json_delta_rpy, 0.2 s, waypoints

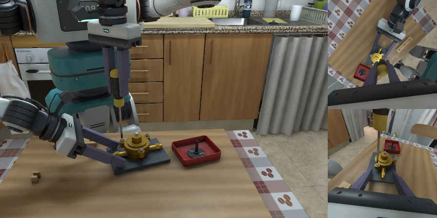R 416 -53 43, 13 79 -60, 99 -16 0, 76. L 395 -27 220, 0 0 -100, -90 -44 0, 28. Base. Camera 1007 -244 484, -77 45 -45, 50 87 0

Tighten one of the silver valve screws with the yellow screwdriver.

{"right": {"position": {"x": -1.4, "y": -2.4, "z": -9.7}, "rotation": {"roll": -1.3, "pitch": 0.0, "yaw": 0.2}}, "left": {"position": {"x": 0.0, "y": -0.6, "z": 0.1}, "rotation": {"roll": 0.0, "pitch": 0.0, "yaw": 29.3}, "grip": 0.00}, "base": {"forward": -0.2, "left": 0.0, "turn_left": 0.0}}
